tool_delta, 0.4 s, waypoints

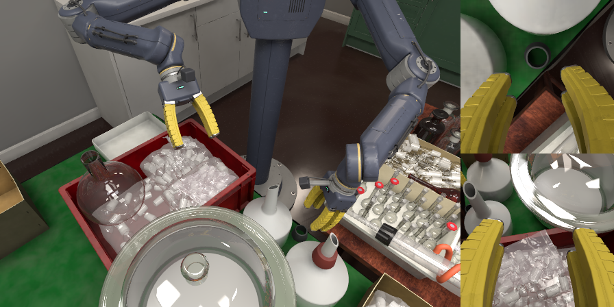R -76 490 502, 35 64 -69, -89 0 -45, 71. L 251 721 433, -23 97 -1, -6 0 100, 52. Camera 833, 1 73 68, 100 -1 0

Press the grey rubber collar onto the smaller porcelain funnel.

R497504495500500500499 L500500508501500500499
